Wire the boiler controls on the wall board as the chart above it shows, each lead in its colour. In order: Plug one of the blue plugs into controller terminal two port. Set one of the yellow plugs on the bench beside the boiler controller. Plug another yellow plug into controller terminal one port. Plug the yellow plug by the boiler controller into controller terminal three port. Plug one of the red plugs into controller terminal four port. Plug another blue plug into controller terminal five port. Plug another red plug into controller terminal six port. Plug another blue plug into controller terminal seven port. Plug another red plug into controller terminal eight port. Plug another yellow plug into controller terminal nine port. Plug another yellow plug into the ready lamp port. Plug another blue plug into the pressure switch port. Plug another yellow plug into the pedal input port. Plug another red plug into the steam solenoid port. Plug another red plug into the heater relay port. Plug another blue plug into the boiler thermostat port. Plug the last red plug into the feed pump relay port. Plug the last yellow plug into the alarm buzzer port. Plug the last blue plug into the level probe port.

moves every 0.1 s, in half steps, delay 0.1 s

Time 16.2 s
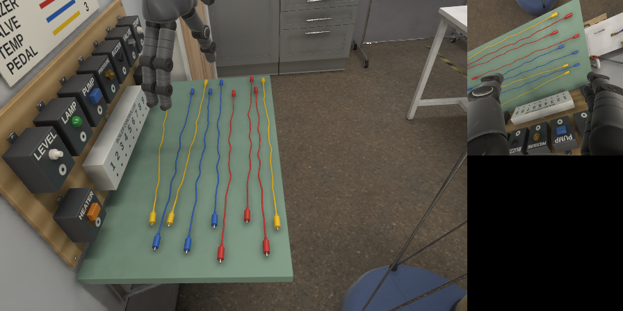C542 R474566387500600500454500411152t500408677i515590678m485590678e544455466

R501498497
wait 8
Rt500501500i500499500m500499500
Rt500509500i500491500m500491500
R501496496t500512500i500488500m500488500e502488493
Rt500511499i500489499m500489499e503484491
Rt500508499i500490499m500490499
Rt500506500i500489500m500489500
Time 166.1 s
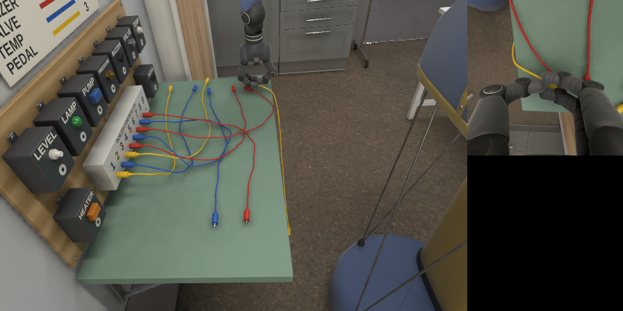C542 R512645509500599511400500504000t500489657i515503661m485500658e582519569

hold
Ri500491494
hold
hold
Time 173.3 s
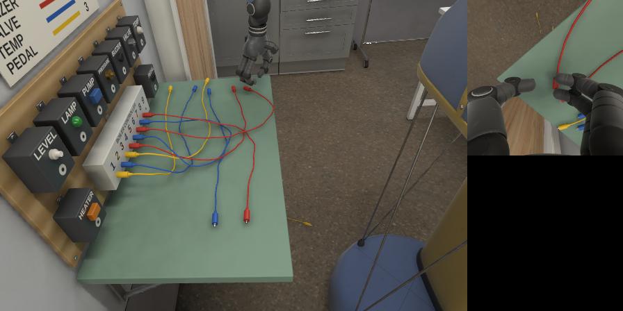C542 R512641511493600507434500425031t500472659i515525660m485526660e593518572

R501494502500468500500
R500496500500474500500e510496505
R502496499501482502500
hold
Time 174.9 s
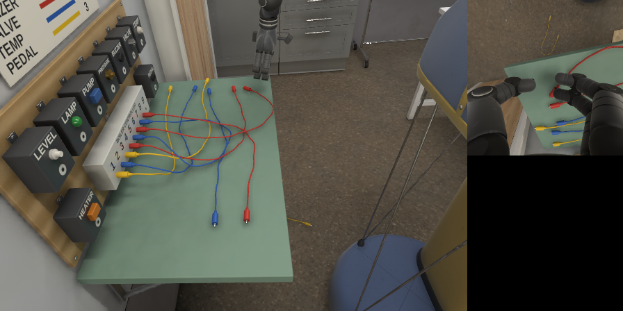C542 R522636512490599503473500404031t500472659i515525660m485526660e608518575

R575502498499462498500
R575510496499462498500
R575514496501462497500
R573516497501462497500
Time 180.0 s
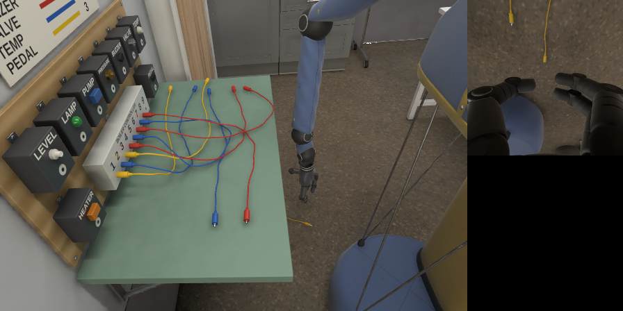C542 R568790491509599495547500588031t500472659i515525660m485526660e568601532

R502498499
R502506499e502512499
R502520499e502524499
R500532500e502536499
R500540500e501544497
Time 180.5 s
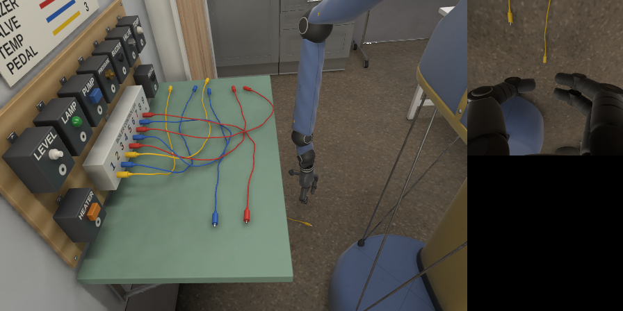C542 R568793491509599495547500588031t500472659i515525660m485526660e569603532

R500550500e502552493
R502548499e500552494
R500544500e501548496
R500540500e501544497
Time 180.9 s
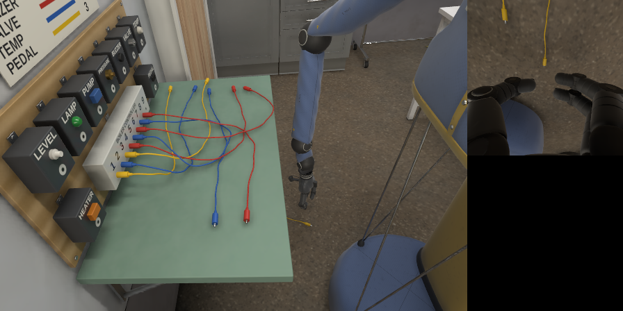C542 R568804491509599495547500588031t500472659i515525660m485526660e569613531

R502538499e499542498
R499538498e500542500
R499538498e500544500
R502540499e502546499
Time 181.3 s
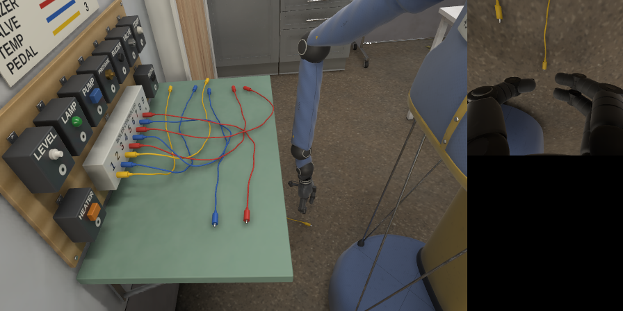C542 R568813491509599495547500588031t500472659i515525660m485526660e569622531

R500540500e502544499
R500542500e501546497
R500540500e499544498
R500538500e500544500
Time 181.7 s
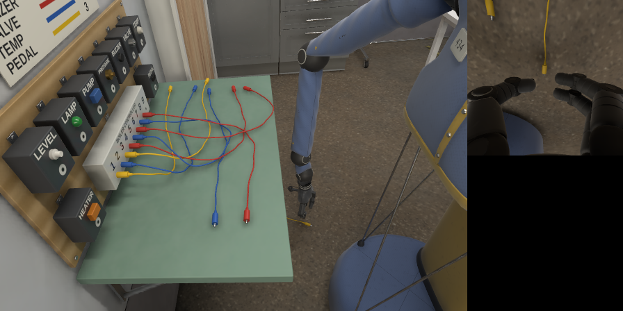C542 R568822491509599495547500588031t500472659i515525660m485526660e569632531

R500540500e499546498
R500542500e501546497
R500538500e500542500
R502530499e500536506
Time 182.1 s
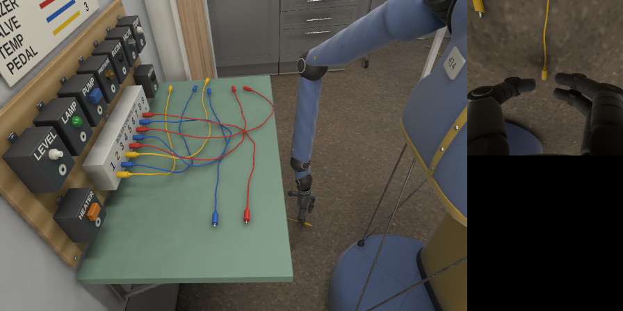C542 R568832491509599495547500588031t500472659i515525660m485526660e569641531

R500516500e500524506
R500504500e501510502
Re501504496
hold
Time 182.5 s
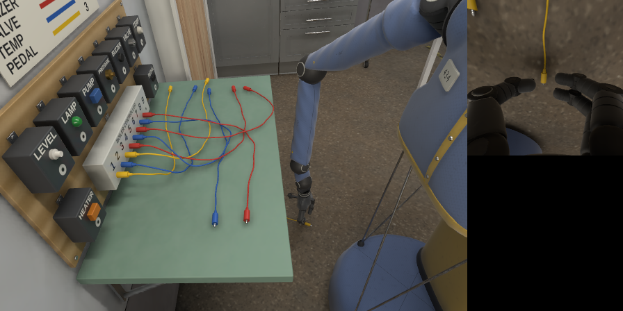C542 R568835491509599495547500588031t500472659i515525660m485526660e569645532

hold
hold
R502512499t500505500i500496500m500495500
R501528497500502500500t500504498i500498499m500498499
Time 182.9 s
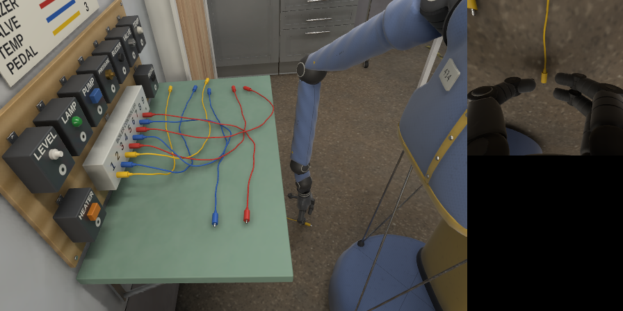C542 R568835491509599495547500588030t500473659i515525660m485526660e569646532

R503544497t500504500i500497500m500497500
R501548497498504501500t500502499i500498499m500498499
R501544496t500506497i500495498m500494498
R500534500t500500499i500499500m500499500
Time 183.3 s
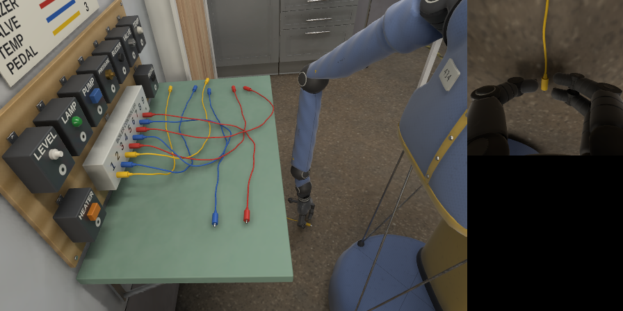C542 R569845490510599494549500587022t500478658i515522659m485522659e570652526

R500528500t500503499i500496499m500496499
R503520501t500498502i500501501m500502501
R499510498i500501501
Ri500502502
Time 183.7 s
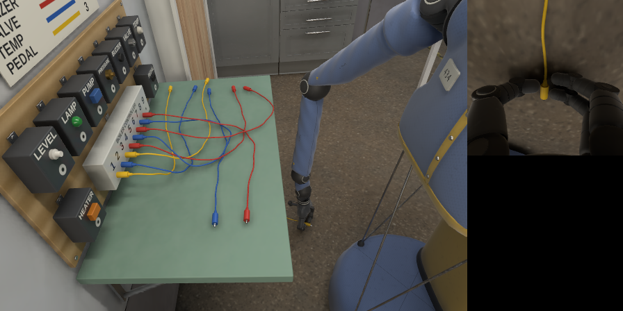C542 R569850490510599494549501587017t500479657i515519658m485519659e571658521

Ri500503503m500501501
Rt500504501i500499503m500497501
Rt500505501i500498503m500496501
Ri500497502m500495500
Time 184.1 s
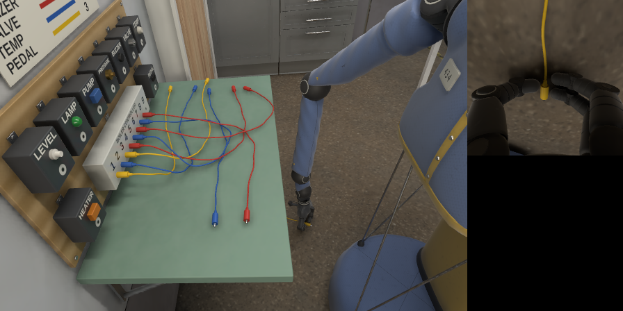C542 R569850490509599495549500587017t500480658i515519658m485520660e571658521

R499502498500500500500t500504500i500497502m500495500
Rt500498500i500496502m500495500
Rm500500499
Ri500496501m500501499
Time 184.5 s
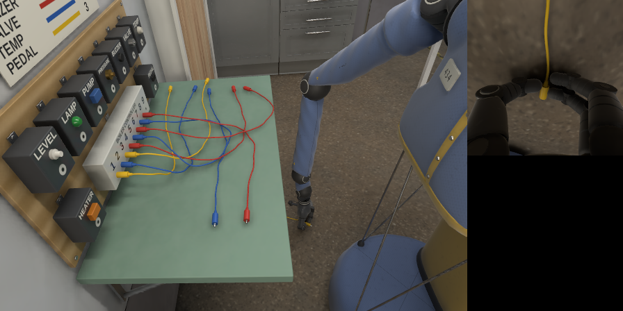C542 R569850491509599495550500587011t500482659i515517659m485515661e571658521

Ri500496501
hold
hold
Ri500496501
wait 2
Rt500503499i500499500m500498499
Rt500507497i500496499m500495498
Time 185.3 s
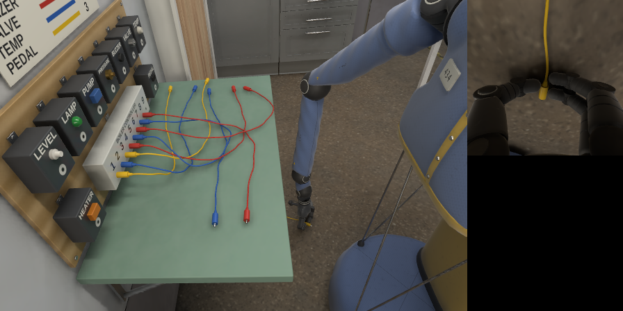C542 R569850491509599495550500587012t500481659i515515659m485516660e571658521

Rt500511494i500492497m500491496
Rt500510494i500491497m500491496
Rt500509495
hold
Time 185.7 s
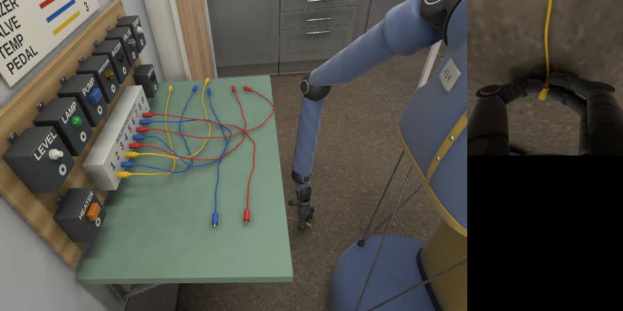C542 R569850491509599495550500587006t500486657i515513658m485514659e571658521

Ri500492497m500491496
Rt500509495
hold
R499498496
R499486496
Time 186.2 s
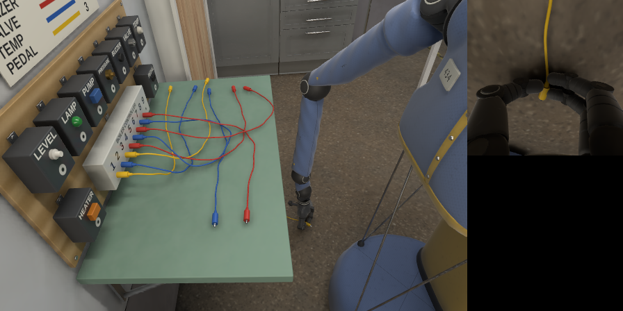C542 R569850490509599495549500587005t500486657i515513658m485514659e571658521

R499476498
R500468500t500508496i500494498m500491497
R500468500t500506497i500495498m500493497
R501480502t500507497i500495498m500493497
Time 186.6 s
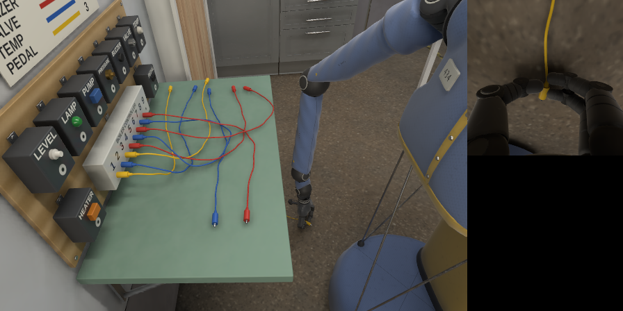C542 R569846490509599495549500587005t500486657i515512659m485514660e570655524

R502492499
hold
hold
R500496500
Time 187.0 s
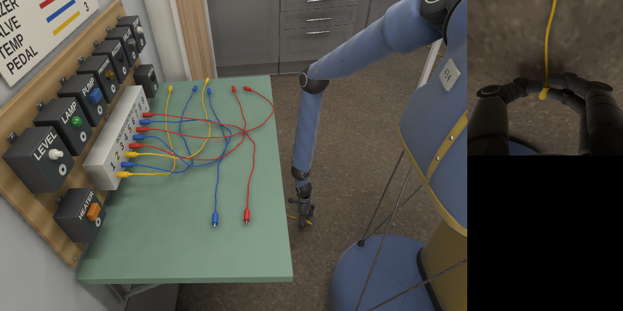C542 R569844490509599495549500587005t500486658i515512659m485514660e570653526

R500490500
R500480500e496486495
R500470500e496474493
R498458501e498464494
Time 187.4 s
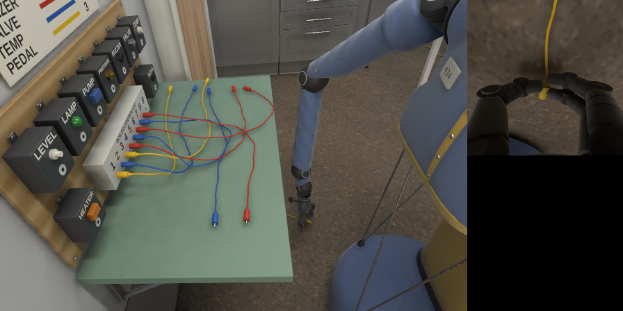C542 R569842490509599494549500587005t500486658i515512659m485514660e570651526

R500450500e501458502
R498444501e499452504
R500452500e500458500
R500456500e501462497
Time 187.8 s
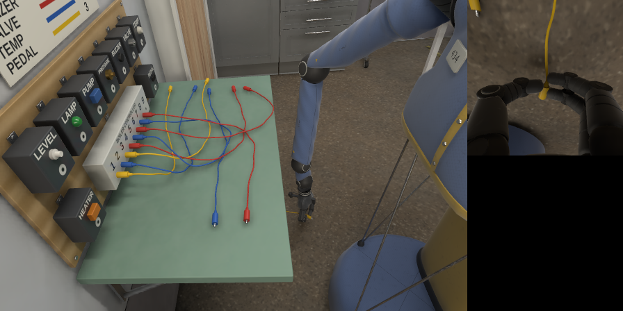C542 R569831490509599494549500587005t500486658i515512659m485514660e570642527

R502456499e501462497
R500456500e501460497
R500454500e501460497
R500454500e501460497
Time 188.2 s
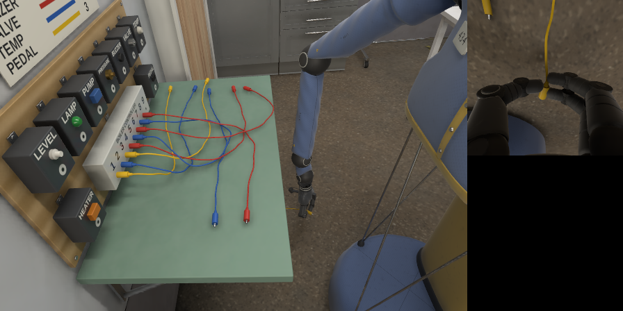C542 R569823490509599494549500587005t500486658i515512659m485514660e570633527

R500454500e499460498
R500460500e501464496
R500460500e501464496
R502456499e501462497
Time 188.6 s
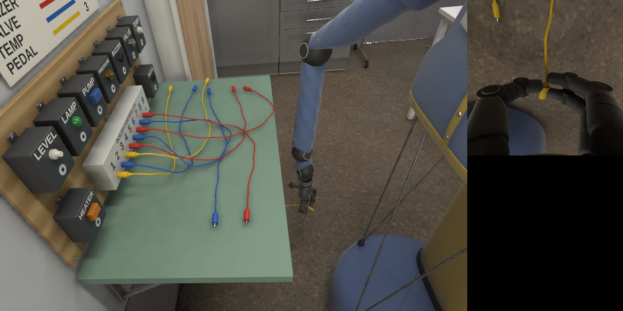C542 R569814490509599494549500587005t500486658i515512659m485514660e570624527

R500454500e499460498
R500456500e501462496
R499456498e501462496
R500460500e500464494
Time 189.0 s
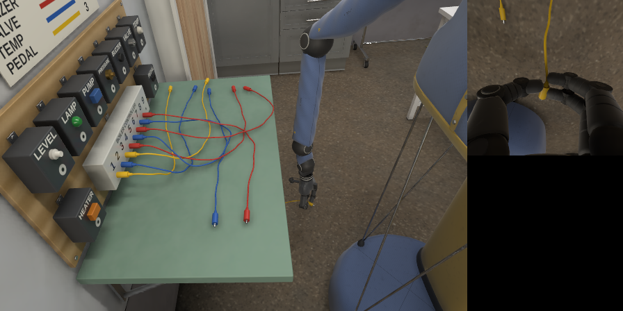C542 R569805490509599494549500587005t500486658i515512659m485514660e570615527

R500466500e501470489
R502480499e501482489
Re500494494
R501496497
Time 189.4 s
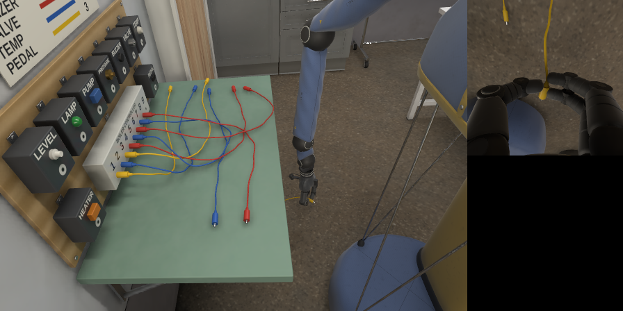C542 R569799490509599494549500587005t500486658i515512659m485514660e570608526

hold
hold
R499478492500506500500
R499454484500514500500t500510495i500492496m500490496
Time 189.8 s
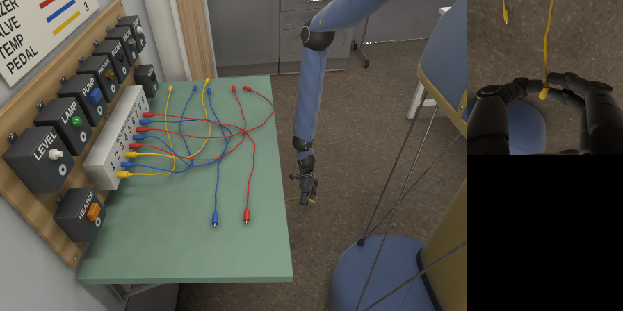C542 R569799490509599494550500587005t500486658i515512659m485514660e570608526

R495428474500522500500t500511494i500491495m500489495
R495410468500530500500t500512493i500490495m500488494
R496398463500534500500t500514492i500489494m500487493
R495394460500536500500t500515490i500488493m500485492
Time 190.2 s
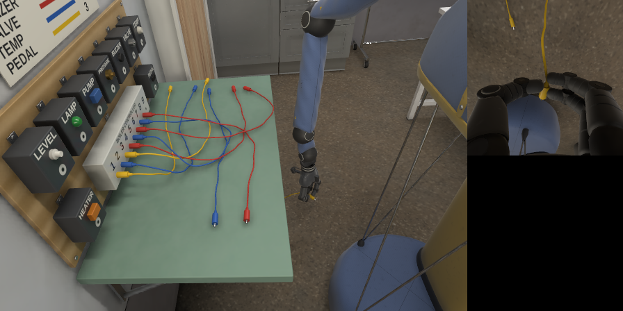C542 R568783484508599493565500576004t500486658i515511659m485514660e571600535

R495394460500536500500t500516490i500487493
R497394459500534500500m500484492
R495396455499534498500e515452537
R493396449499532498500t500516490e510456530
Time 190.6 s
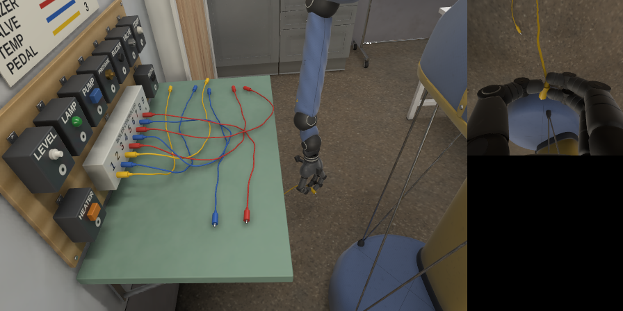C542 R567761475505600492582500558003t500487658i515510659m485514660e576588546

R494402445500530500500e506464523
R493404441500528500500
R493406435499526498500
R492408433499524498500
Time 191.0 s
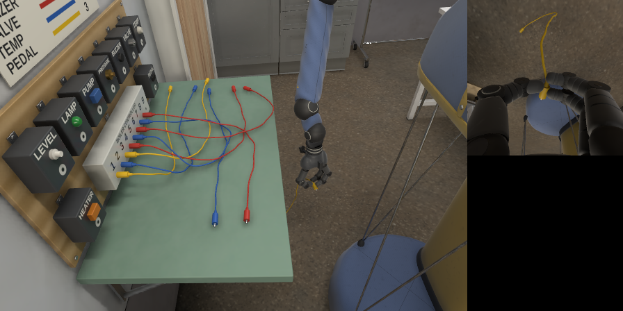C542 R565741464503600491592500538003t500487658i515510659m485514660e578580551

R493412429500522500500
R492414425500520500500
R491416423499520498500e465498484
R490418421499520498500e455500479
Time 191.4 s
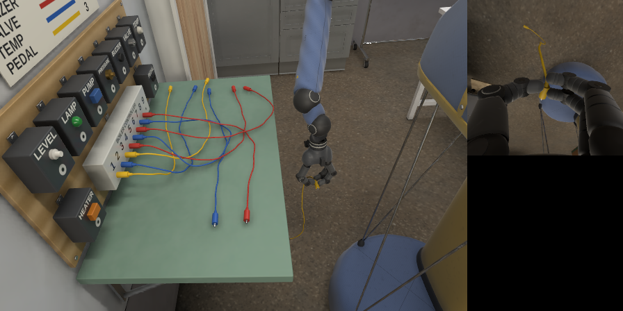C542 R563722449502599490597500523003t500487658i515510659m485514660e576577552

R490418421500518500500e450504470
R492420420502516499500
R489420417502516499500
R491424417499514498500
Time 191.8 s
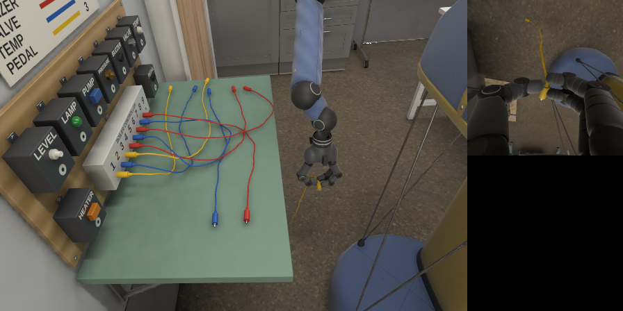C542 R560705433500599490599501510003t500487658i515510659m485513660e565578546

R490424415499514498500
R490426415502514499500e404506423
R490426413502512499500e396502411
R489426411502512499500e396498404
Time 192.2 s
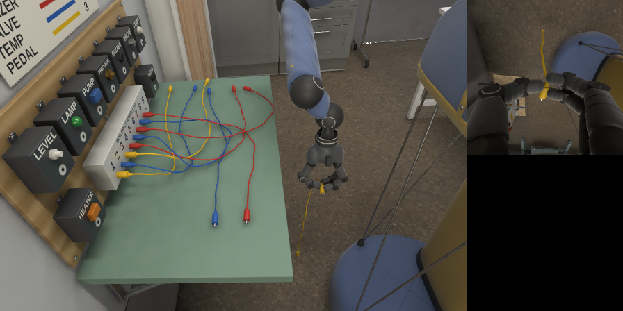C542 R558689415499599489600501500003t500487658i515510659m485513660e548581532

R490428413502512499500e400494397
R490428413502512499500e400484390
R490428413502512499500
R491426410501512497500
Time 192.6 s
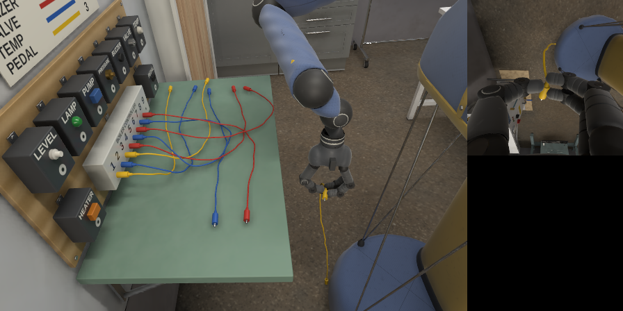C542 R555674397498599489600501491003t500487658i515510659m485513660e526579511

R491426410501512497500e411452380
R491426412502512499500e407426375
R490426415502512499500e414410377
R488426415500514500500e430410386
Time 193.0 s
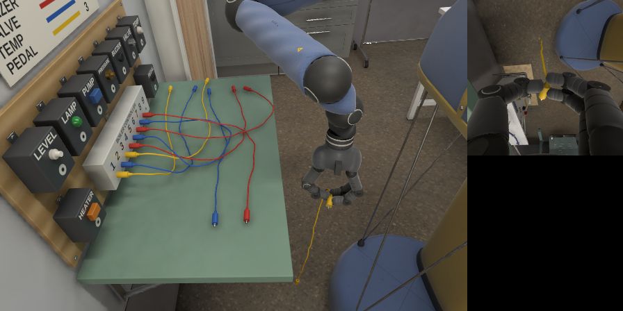C542 R552659379498599490598500482003t500487658i515510659m485513660e506569484

R484420421500514500500e444410403
R480416427500514500500e456410420
R473412437498516501500m500485493e468406441
R466408448498520501500t500512493i500491495m500488495e474406467
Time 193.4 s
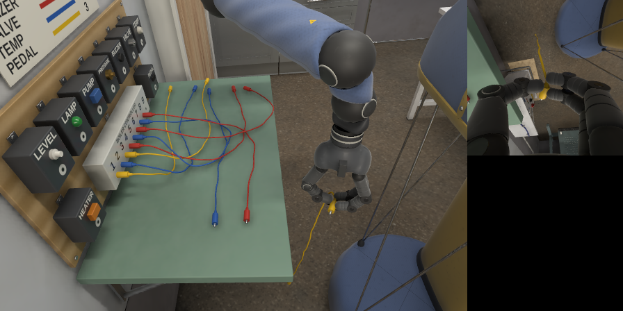C542 R548642363496599490596501471003t500487658i515510659m485513660e493550460

R457402460496522501500t500514492i500490494m500487494e484410489
R454404471496520501500t500515490i500489493m500485492e490414508
R451404481496520501500t500517489i500487492m500484491e494410521
R449404486496522501500
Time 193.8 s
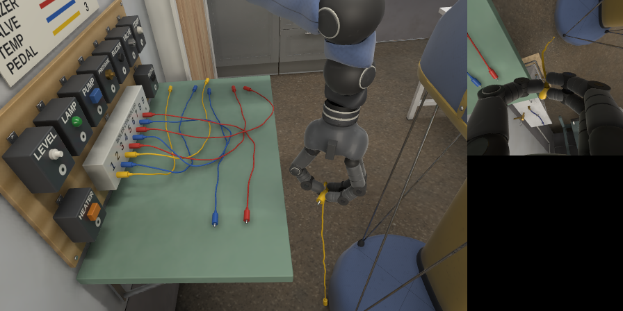C542 R538622355494599488590501457003t500487658i515510660m485514660e489529455

R447404488496522501500m500484492
R450408489496522501500e506422530
R461428492497518503500e506414525
R472448493499512503500e509414514
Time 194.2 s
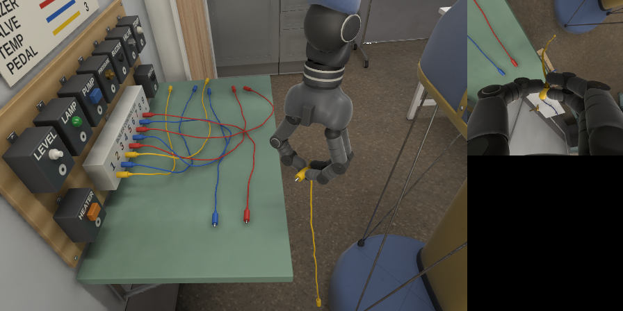C542 R527603353491599486582500443003t500487658i515510660m485514660e489511459

R487474494e506446513
Re503480509
Rt500516490i500488493m500485492
Rt500512493i500491495m500488495
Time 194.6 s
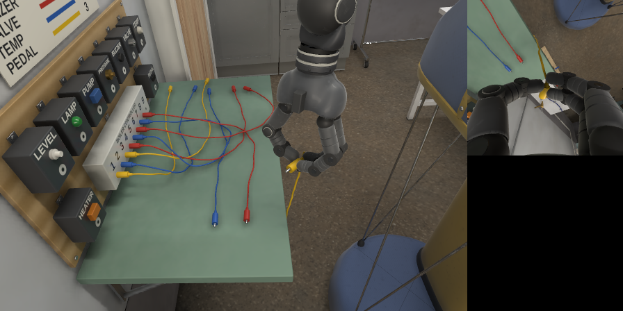C542 R524598353489599487580500440003t500487658i515510660m485513660e490499460

hold
hold
hold
R505500496
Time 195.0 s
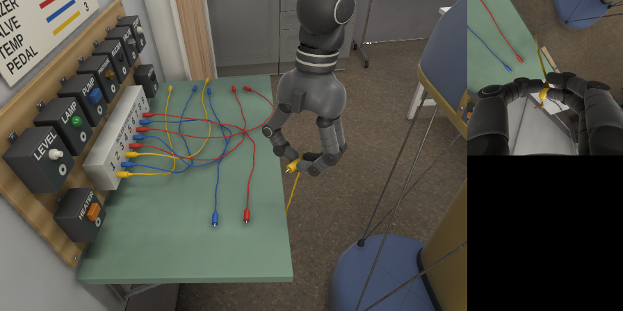C542 R524598353489599487580500440003t500486658i515510660m485514660e490499460

hold
hold
hold
hold
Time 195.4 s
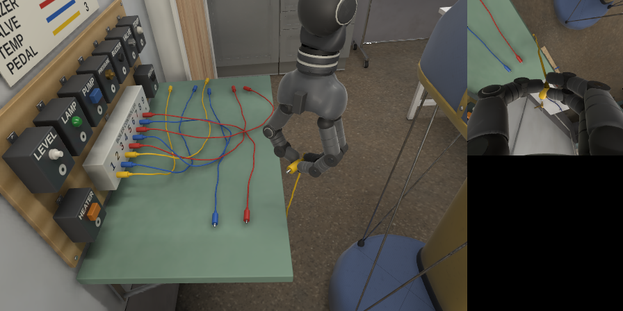C542 R524599353489599487580500440003t500486658i515510660m485514660e490499459

hold
hold
hold
hold
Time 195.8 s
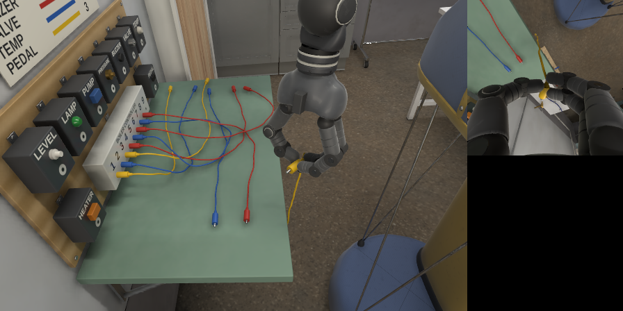C542 R524598353489599487580500440003t500486658i515510660m485514660e490499459

hold
hold
hold
hold
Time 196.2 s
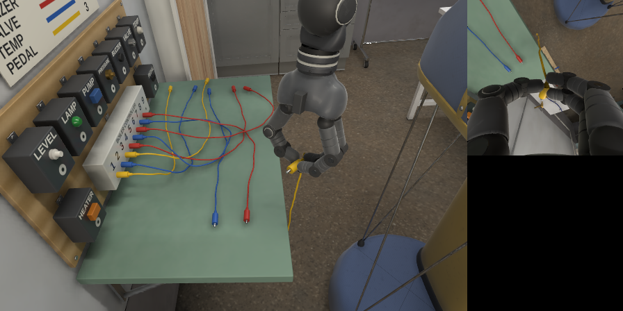C542 R524598353489599487580500440003t500486658i515510660m485514660e490499459

hold
hold
hold
hold
